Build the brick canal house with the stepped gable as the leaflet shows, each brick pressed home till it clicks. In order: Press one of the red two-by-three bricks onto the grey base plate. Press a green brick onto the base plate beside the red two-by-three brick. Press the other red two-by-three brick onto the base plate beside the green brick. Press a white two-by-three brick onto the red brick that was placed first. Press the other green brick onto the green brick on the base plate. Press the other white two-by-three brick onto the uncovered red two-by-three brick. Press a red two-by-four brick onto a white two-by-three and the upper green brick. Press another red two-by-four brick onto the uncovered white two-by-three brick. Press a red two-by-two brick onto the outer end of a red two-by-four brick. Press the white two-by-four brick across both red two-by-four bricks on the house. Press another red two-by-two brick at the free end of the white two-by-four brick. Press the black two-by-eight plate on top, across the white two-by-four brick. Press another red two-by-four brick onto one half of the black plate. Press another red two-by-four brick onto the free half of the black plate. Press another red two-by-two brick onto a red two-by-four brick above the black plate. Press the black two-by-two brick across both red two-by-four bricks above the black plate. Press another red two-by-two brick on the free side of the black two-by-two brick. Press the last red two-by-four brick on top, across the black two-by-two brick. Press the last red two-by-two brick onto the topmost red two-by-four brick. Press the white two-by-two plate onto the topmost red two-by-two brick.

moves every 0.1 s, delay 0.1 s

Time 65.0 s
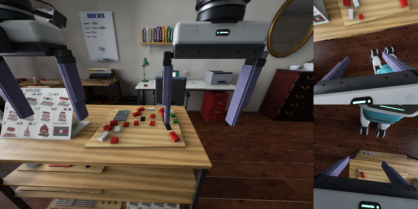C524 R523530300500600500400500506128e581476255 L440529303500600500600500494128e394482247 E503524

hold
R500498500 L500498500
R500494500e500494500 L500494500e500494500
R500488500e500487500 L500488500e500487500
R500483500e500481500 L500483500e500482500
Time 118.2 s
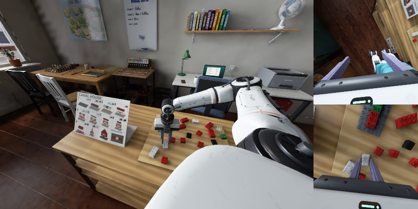C533 R513634354500600501600500496029e581538339 L403526227500600500565500576128e420478157 E451533

hold
hold
R500504500
R499509499
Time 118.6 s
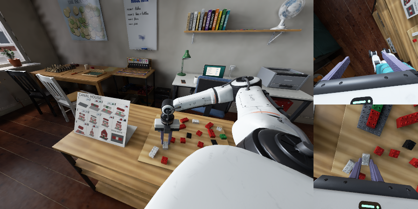C533 R513634354500600500600500496029e581538339 L403526227500600500565500576128e420478157 E451533

R499511499
R500510500
R500506501
hold
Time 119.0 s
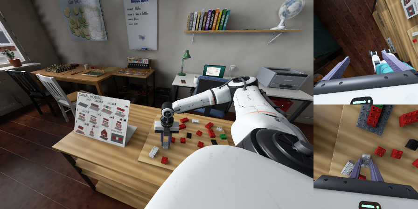C533 R513638353500600500600500496029e579539340 L403526227500600500565500576128e420478157 E451533

R500502501500499500471
hold
hold
hold
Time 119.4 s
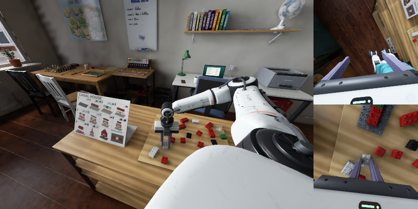C533 R513638354500600500600500497024e579539340 L403526227500600500565500576128e420478157 E451533

hold
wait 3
R501490500500501500500
R501478504
R501474519500503500500
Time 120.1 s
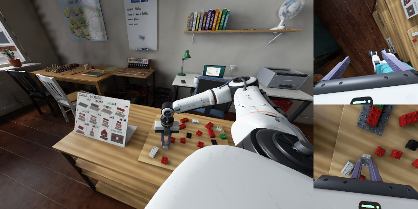C533 R513635354500600500600500496024e582538338 L403526227500600500565500576128e420478157 E451533

R502478536500505500500
R503483545500507499500
R503486547500507499500
R503489547501506500500
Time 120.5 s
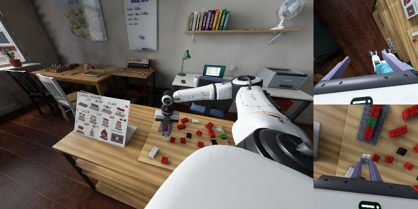C533 R514627367500600500599500489024e580537339 L403526227500600500565500576128e420478157 E451533

R503492546501506500500
R502496542501507500500
R502502534501506500500
R502511519501503500500
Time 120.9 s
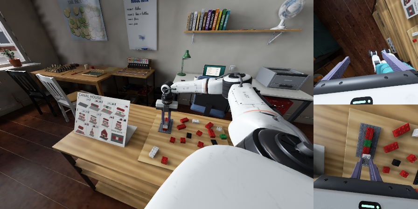C533 R515624386500600499598500479024e573536343 L403526227500600500565500576128e420478157 E451533

R501516506
R501511500
R500504500
hold
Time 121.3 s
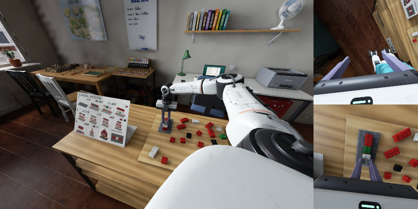C533 R515628391500600500597500477024e569537344 L403526227500600500565500576128e420478157 E451533

hold
R500501499500501500500
R500503499
R500504499e498497501 Le500501500
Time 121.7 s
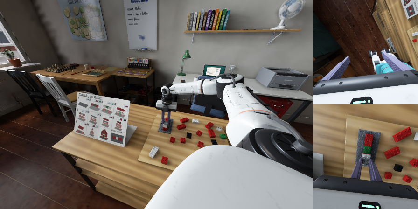C533 R515629391500600500597500476024e569537344 L403526227500600500565500576128e420478157 E451533

R499504500
R499502500
R500503500
R500503500
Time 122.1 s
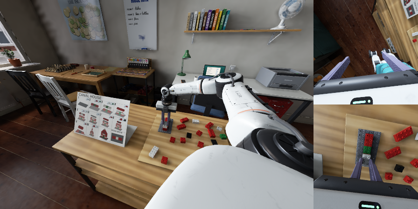C533 R515630391500600500597500476024e569537345 L403526227500600500565500576128e420478157 E451533

R500504500
R500506500
R500508500
R500511500
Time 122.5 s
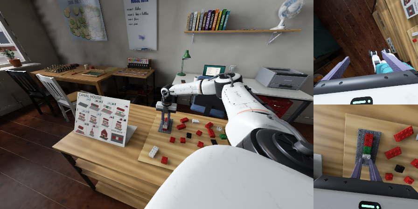C533 R515631391500600500597500476024e568537345 L403526227500600501565499576128e420478157 E451533

R500513500
R500512500
R500510500
R500507500
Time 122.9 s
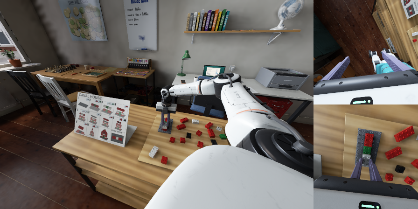C533 R515632392500600501597500476024e567537346 L403526227500600501565499576128e420478158 E451533

R500503500
R500502500
hold
hold
R500500500
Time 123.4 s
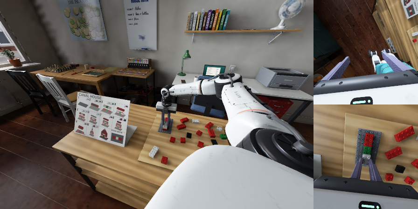C533 R515632391500600500597500476024e568537345 L403526227500600500565500576128e420478157 E451533

hold
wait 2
R500500500500500500517
hold
hold
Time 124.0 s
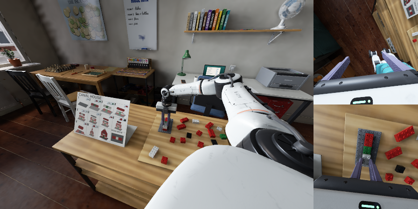C533 R515632391500600500597500476024e568537345 L403526227500600500565500576128e420478157 E451533

hold
hold
hold
R501496500
R503484499500499500500
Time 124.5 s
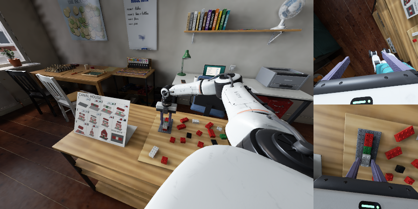C533 R515632391500600500597500476041e568537345 L403526227500600500565500576128e420478157 E451533

R510475497500499500488
R527474494500498500500
R541478492
R548486491499498500500
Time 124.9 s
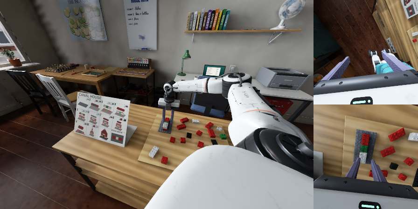C533 R521623390500600501598500478041e576536341 L403526227500600500565500576128e420478157 E451533

R550494490499497500500
R550499489500497499500
R551502489500497499500
R551504489e528512472
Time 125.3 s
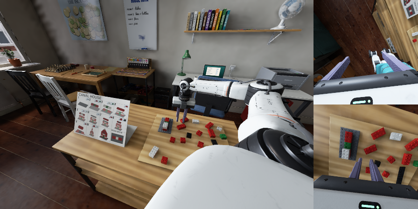C533 R545619385500600501598500482029e597541327 L403526227500600500565500576128e420478157 E451533

R551506490499498500500e526514470
R550507490499497500500e522511472
R550508490e519508473
R550509490500498499500e517508473
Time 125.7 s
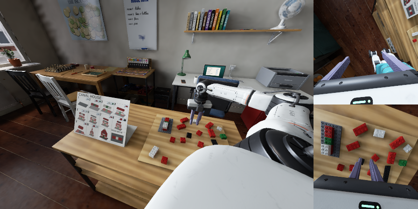C533 R565621381499600500599501485029e605545317 L403525227500600500565499576128e420478157 E451533

R550510490500497499500e515507473
R550511490500497499500e512505477
R550512491500498500500e510504479
R550512491500498500500e508504482
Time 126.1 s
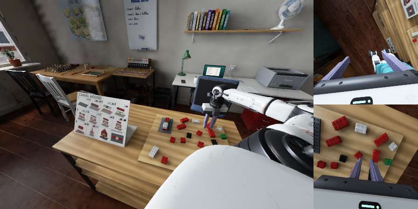C533 R589626376500600500599500490029e612549304 L403525227500600500565500576128e420478157 E451533

R547512491500498500500e506504485
R541513491500498499500e505502486
R533512493500497499500e503503490
R523510496500497499500
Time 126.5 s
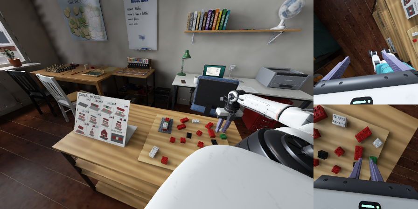C533 R609631372500600500600500493029e615550298 L403525227500600500565500576128e420478157 E451533

R513507498
R505503499500499500500
hold
hold
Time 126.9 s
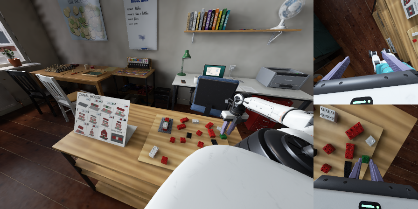C533 R614634371500600500600500496029e615551298 L403525227500600500565500576128e420478157 E451533

hold
hold
R499505500
R498509500
R498511500
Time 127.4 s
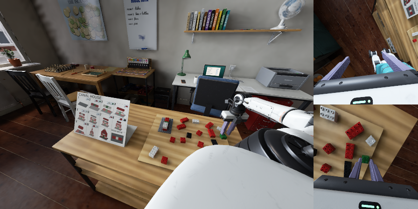C533 R614635371500600500600500495029e614551298 L403525227500600500565500576128e420478157 E451533

R499510500
R500506500
hold
hold
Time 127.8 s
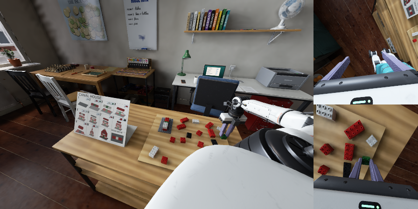C533 R613638371500600500600500495029e614551299 L403525227500600500565500576128e420478157 E451533

R500502500500499500471
hold
R500503500500500500500
hold
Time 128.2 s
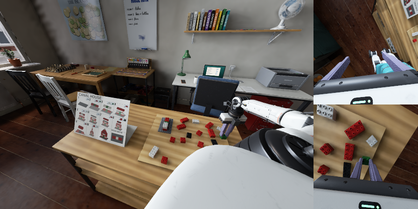C533 R613638371500600500600500496024e614551299 L403525227500600501565499576128e420478157 E451533

hold
hold
R499489500
R495476502500501500500e502495497
R479472507500502500500e500494502
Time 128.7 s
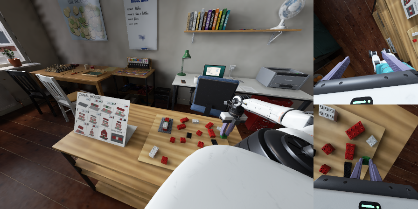C533 R613635371500600500600500496024e614551298 L403525227500600500565500576128e420478157 E451533

R462475512500502500500e496494513
R452481515499502500500e492495521
R449486516500503500500e490495524
R449488516500503500500e488496525
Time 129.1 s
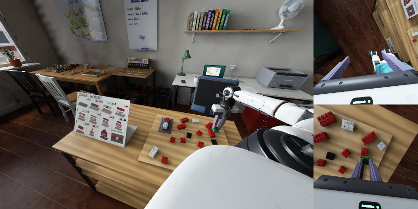C533 R593624377500600500600500492024e612548305 L403525227500600500565500576128e420478157 E451533

R449489517500503500500
R449491517500503501500
R449492516500503501500
R449493516500503501500
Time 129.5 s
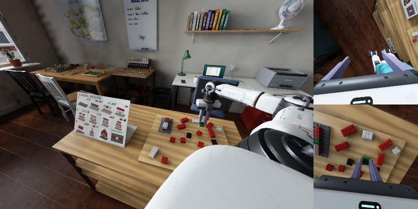C533 R571620385500600500599500487024e605544318 L403526227500600500565500576128e420478157 E451533

R449494516500502500500
R449495517500502500500
R448496517501503500500
R448497517501503500500
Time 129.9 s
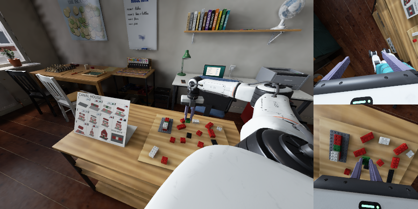C533 R551618391500600500599499484024e595541328 L403526227500600500565500576128e420478157 E451533

R448499517500503501500
R449502517500503501500e457490524
R451506516501503500500e456490521
R459512513501503500500
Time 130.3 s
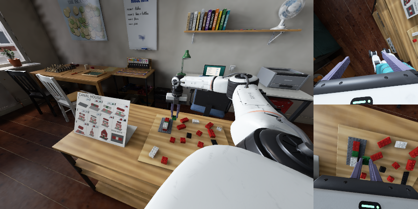C533 R528619398500600499598500479024e578537341 L403526227500600500565500576128e420478157 E451533

R471518509
R485521505501501501500
R496520502
R500512501
